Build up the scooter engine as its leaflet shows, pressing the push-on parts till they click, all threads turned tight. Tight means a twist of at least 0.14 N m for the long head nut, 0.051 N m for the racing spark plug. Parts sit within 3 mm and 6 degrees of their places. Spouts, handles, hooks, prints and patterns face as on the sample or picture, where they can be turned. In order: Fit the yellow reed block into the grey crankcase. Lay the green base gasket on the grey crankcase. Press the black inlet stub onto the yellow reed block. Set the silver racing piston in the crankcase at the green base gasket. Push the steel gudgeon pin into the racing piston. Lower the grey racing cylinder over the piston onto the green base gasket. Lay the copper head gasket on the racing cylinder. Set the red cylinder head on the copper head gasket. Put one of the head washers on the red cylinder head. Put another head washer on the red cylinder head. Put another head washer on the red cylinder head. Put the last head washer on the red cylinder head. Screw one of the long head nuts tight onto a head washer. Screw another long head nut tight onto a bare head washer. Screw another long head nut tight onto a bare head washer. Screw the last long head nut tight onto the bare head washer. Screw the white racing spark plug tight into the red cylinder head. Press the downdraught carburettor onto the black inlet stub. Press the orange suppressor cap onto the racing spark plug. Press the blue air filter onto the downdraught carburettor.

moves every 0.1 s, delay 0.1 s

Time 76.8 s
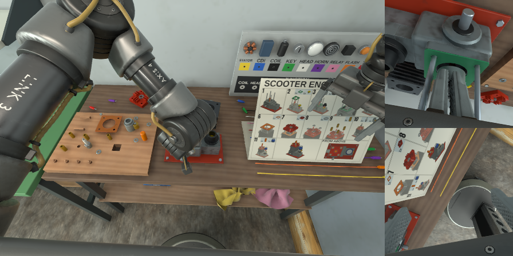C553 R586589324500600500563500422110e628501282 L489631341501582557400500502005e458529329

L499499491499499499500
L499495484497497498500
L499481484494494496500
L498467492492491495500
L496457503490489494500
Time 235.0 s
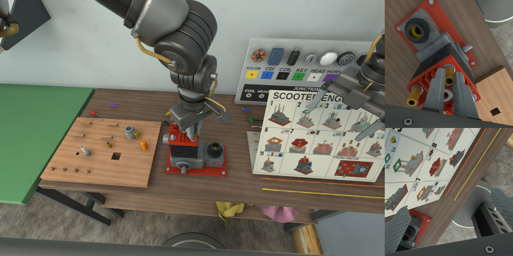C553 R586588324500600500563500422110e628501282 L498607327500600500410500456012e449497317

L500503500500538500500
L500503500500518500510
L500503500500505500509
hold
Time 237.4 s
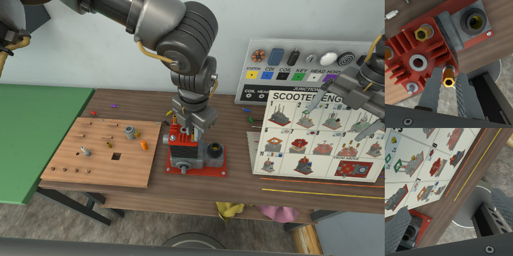C553 R586589324500600500563500422110e628501282 L498608327500600500585500448021e443508324

L500500500500441500500e498508504
L499500500500441500500
L500500499500440500500
L500500499500441501500
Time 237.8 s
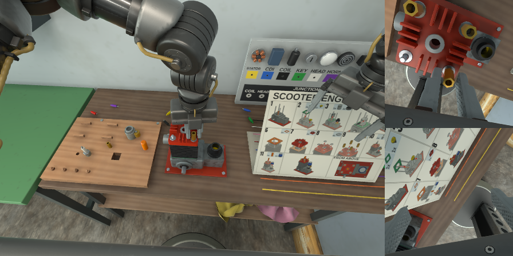C553 R586589324500600500563500422110e628501282 L498608327500600500596500528021e441511326

L500500500500441501500e499507503
L500500500500440500500
L500500500500440500500
L499500500500440500500e498508504
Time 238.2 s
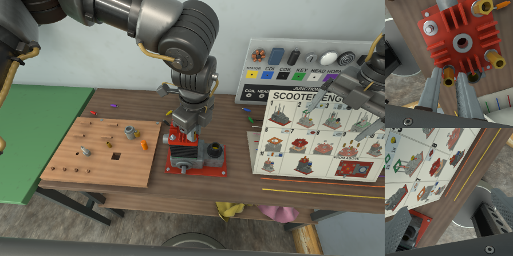C553 R586588324500600500563500422110e628501282 L498608327500600500544500590021e441515327

L499500500500441500500
L500500500500442500500
L500500499500450500500e500501500
L500500499500459500500e501493497
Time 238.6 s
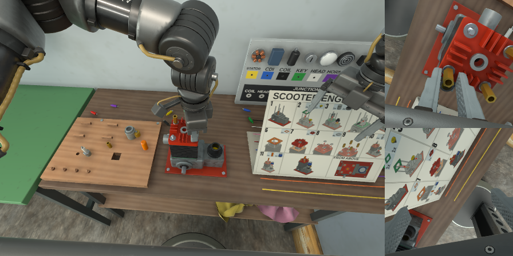C553 R586589324500600500563500422110e628501282 L498608327500600500467500594021e440518328

L500499500500477500500
L500500500500491500500
hold
L500500500500500500479
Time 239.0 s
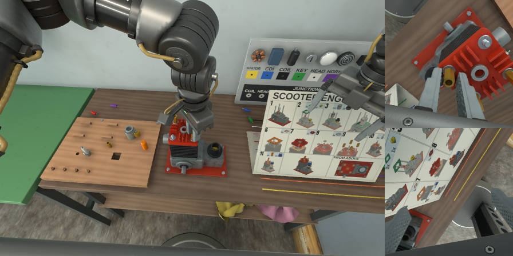C553 R586588324500600500563500422110e628501282 L498608327500600500448500585021e440516328

hold
hold
hold
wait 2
L500500500500523500500
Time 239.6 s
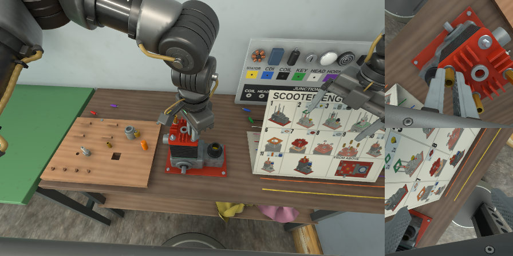C553 R586589324500600500563500422110e628501282 L498608327500600500448500585012e441516328

L500500500500547500500e502491496
L500500500500558500500
L500500500500559500500
L500500500500559500500e503490495
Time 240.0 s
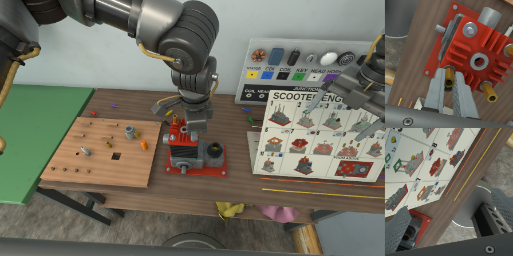C553 R586588324500600500563500422110e628501282 L498608327500600500506500600012e442513326

L500500500500560500500
L500500500500559500500
L500500500500560500500
L500500500500559500500e504489494
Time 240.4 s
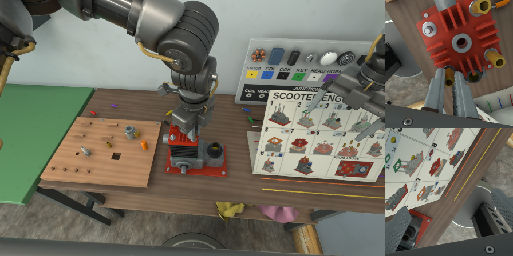C553 R586588324500600500563500422110e628501282 L498608327500600500579500562012e443509325

L500500500500559500500
L500500500500559500500
L500500500500559500500
L500500500500560500500e506490494
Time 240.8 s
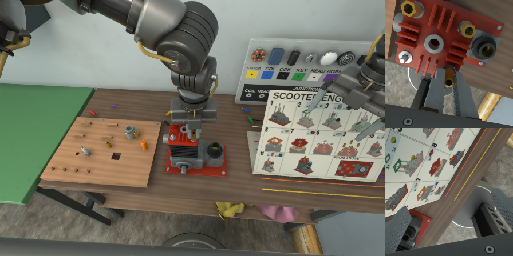C553 R586588324500600500563500422110e628501282 L498608327500600500599500483012e444506322

L500500500500559500500
L500500500500560500500
L500500500500560500500e506491493
L500500500500559500500
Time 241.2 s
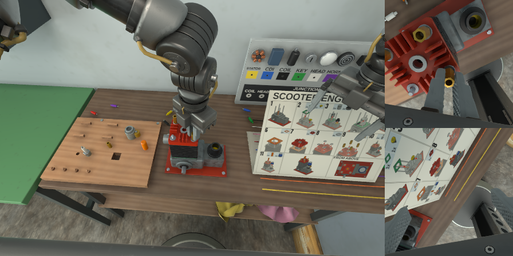C553 R586589324500600500563500422110e628501282 L498608327500600500554500416012e447502320

L500500500500560500500
L500500500500559500500e506491493
L500500500500560500500
L500500500500560500500
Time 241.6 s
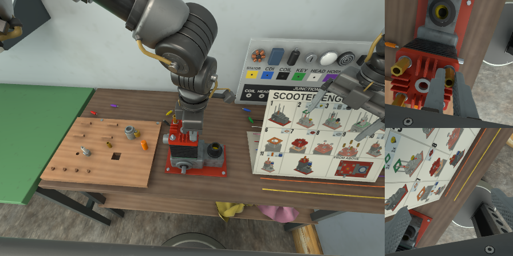C553 R586588324500600500563500422110e628501282 L498608327500600500474500404012e449498317

L500500500500559500500
L500500500500559500500
L500500500500557500500e501499499
L500500500500549500500
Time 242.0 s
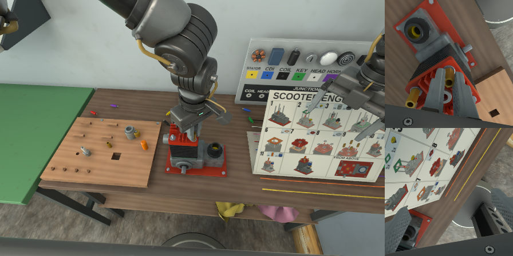C553 R586588324500600500563500422110e628501282 L498608327500600500411500454012e451496315

L500500500500538500510
L500500499500521500509
L500500499500508500500
L500500500
